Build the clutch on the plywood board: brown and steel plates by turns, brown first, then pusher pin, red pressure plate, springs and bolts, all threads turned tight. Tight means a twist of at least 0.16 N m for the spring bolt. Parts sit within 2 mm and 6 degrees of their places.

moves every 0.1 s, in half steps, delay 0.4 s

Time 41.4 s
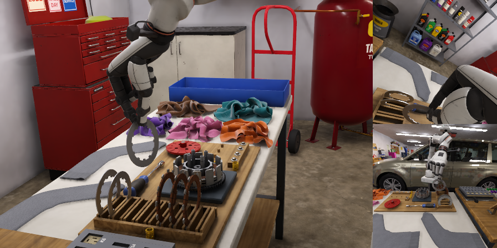C518 R472568478511599493427513567000t521559676i523577678m509564589r485560580l469559572e594489447

R563540575452554485500
R565542572454554484500
R571544570452554484500
R571544564452552485500
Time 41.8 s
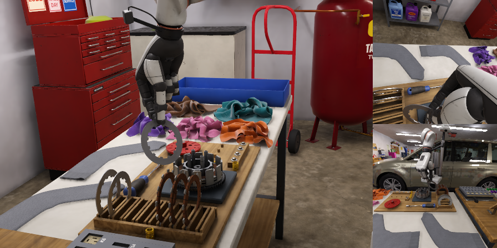C518 R483574494509588453462547580000t521559676i523577678m509564589r485560580l469559572e589493459

R570544556453552486500
R570542548458548486500
R555532533469536490500
R533518518481522493500
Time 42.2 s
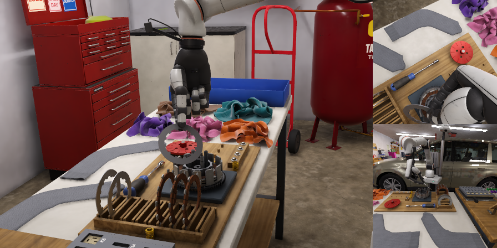C518 R496582506491565424498576565000t521559676i523576677m509564589r485560580l469559572e590498472

R516508508491510496500
hold
R503500499
hold
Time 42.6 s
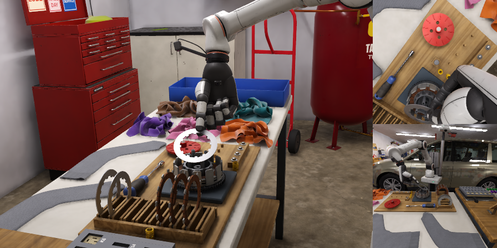C518 R506588513472547416519588543000t521559676i523576677m509564589r485560580l469559572e593500480

hold
hold
R501498498
hold
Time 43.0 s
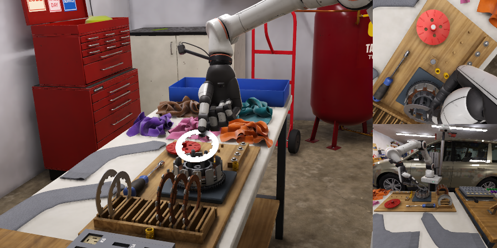C518 R507589514471545416521589541000t521559676i523576677m509564589r485560580l469559572e593501481

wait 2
R501508498496500500500
R502520496489500499500
R502534496485500499500
R503540499482500500500
R503536499487500500500
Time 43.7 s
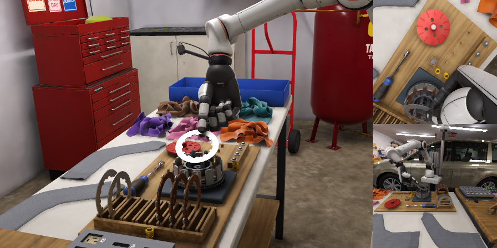C518 R507590514471545415521589540000t521559676i523576677m509564589r485560580l469559572e593502482

R504528497493500501500
R502516496
R501510498
R500504500
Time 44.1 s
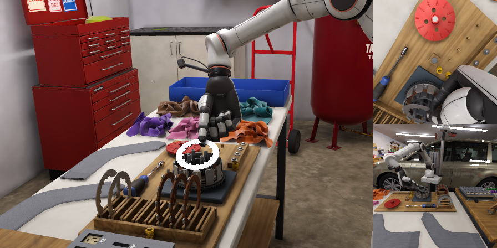C518 R507598513472535411522593529000t521559676i523576677m509564589r485560580l469559572e590508487

R500502500
hold
hold
R503498499
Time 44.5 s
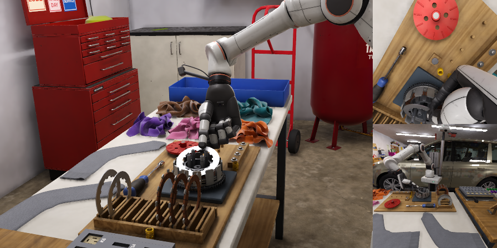C518 R507600513472534410521594529000t521559676i523576677m509564589r485560580l469559572e589509488

hold
Rt503518494i503483494r500501499
hold
Rt502513495i502487495
R501496498t501504498i501495498
R500494500t500499500i500500499r500499500
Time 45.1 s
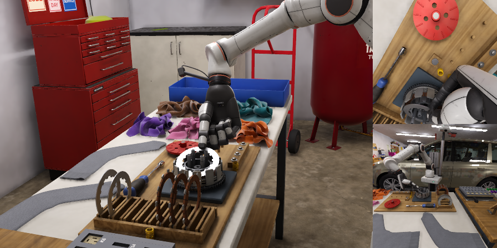C518 R507601513471534410521593529000t521559676i523577678m509564589r485560580l469559572e589509488

R503492512t500499500i500501500
R508492529t500499500i500502500
R515494543t500498500i500502500
R517498544t500496500i499504500
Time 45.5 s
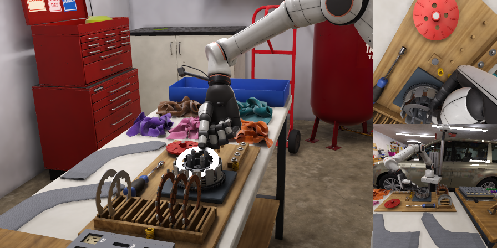C518 R507600513471534410521593529000t521558676i523577678m509564589r486561580l469559572e589509488

R510500525t500494500m500498507r500498506l501498505
R504498506m500499506r500498505l500498505
R501498498m500499510r500498510l501498508
Ri500501500
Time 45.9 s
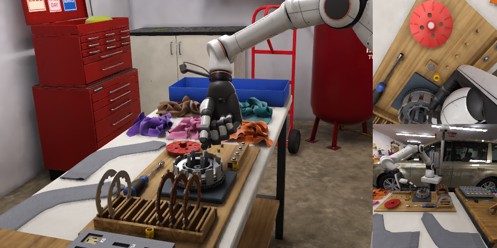C518 R509599521471534410521593529000t521555676i523580677m509564589r486560580l469559572e589512492

R503496499t500501500i500499500m499499510r500500507l501499507
R502486496503498499500t501504499i501498499m499500505r500500503l501499503
R500472491506494501500t500501500i500500501m499500504r500500502l500500502
R494456475517482506500t500503499i500498499m500500501
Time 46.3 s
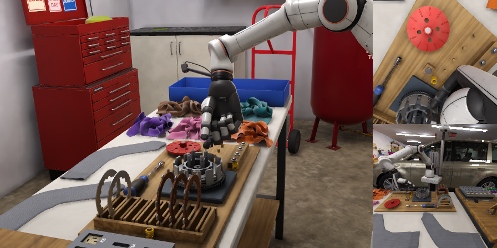C518 R509599522471534410521593529000t521551676i523582678m510562598r486557589l469556580e589513493

R491448455529470510500t501509497i501491497m500500497r500501497l500501497
R483452430539458512500t501500500i500498500m501500500r500500501l501500500
R479464414546452516500t500503499i500496499m500500498r500500498l501500499
R478476407548450516500t500503499i500496499m500500495r500500496l501501496
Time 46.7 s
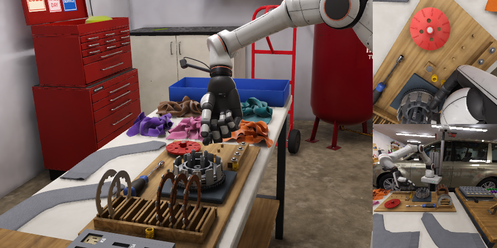C518 R509595520476539411517592536000t521553676i523582678m509562605r486557593l469556584e590509489

R482482404548450515500t499496501i499504501m500500502r500500501l500500501
R482484400548448515500t499495502m500500503
R483484398549448517500r500500503
R486488400547450518500t500498501m500500501r500500501
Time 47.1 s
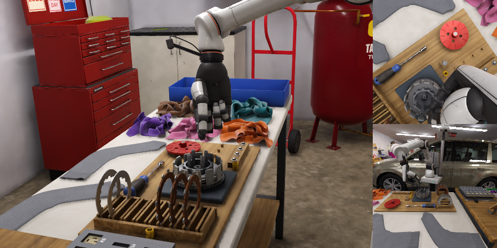C518 R506588505497561421495579561000t522557675i523576676m509562603r486557592l470556583e592498475

R487488398547450518500
R488490396549450517500
R491492400548452516500
R493498399545452517500
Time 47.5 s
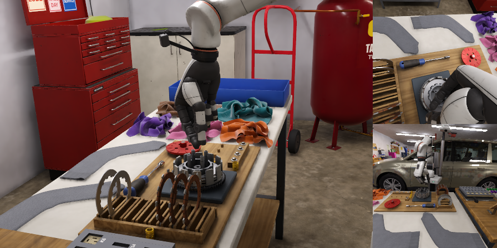C518 R502586483516588456454546576000t521552677i523581678m509562605r486557593l470556584e604485452

R493504399545450517500
R495514409541454516500
R497522428534462512500
R499526451521474508500
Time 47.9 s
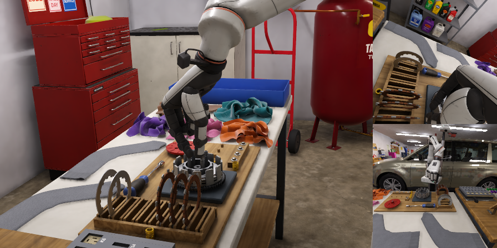C518 R499586463513599498423512563000t521552677i523581678m509562605r486557594l470556584e615480441

R501524476509488504500
R501518494503496504500
R500510500
R501502503498500499500
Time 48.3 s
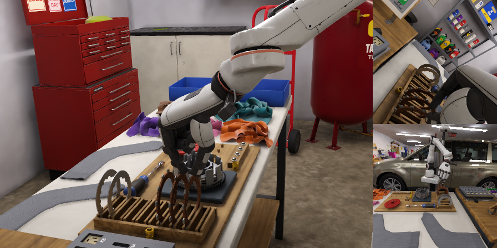C518 R496589447501596527408491538000t521552677i523581678m509562605r486557594l470556584e618480437

hold
hold
hold
hold
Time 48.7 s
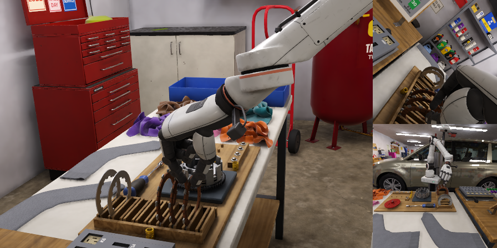C518 R496592446499596528407489535000t521552677i523581678m509562605r486557594l470556584e617480436

hold
R503498504
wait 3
Rt500506500i500496500
hold
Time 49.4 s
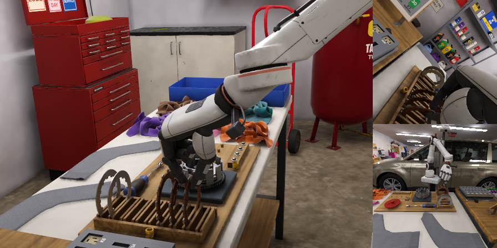C518 R496592447500596528407489536000t521552677i523581678m509562605r486557594l470556584e617480436

Rt500506500i500496500
Rt500502500i500497500
Rt501506498i501494498m500500499r500500499l500500499
R502500501t501513495i502487495m500500495r500500496l501500496
Rt502519493i503482493
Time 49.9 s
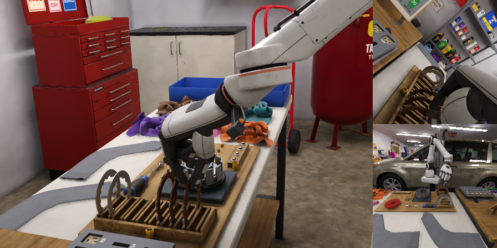C518 R496592447500596528407489536000t521556677i523579678m509562605r486557594l470556584e617480436

Rt502518493i503483493m500500495r500500496l501501496
Ri503483493m500500496r500500496l501501496
Rm500500496r500500496
Rm500500496r500501496l500501497
